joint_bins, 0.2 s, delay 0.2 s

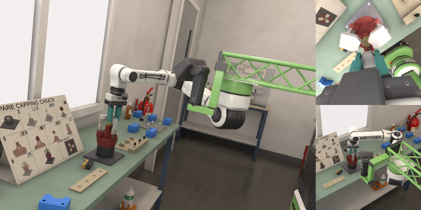R joints 48 101 -86 111 102 -89 93, 840 6 208, 0 1 -100, -49 -87 -1, 30. Torso joints 401. Base. Camera 296 1124 564, 28 -94 -20, -93 -32 17

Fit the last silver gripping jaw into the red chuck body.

128 128 128 128 128 128 128 122 128 128 128 128
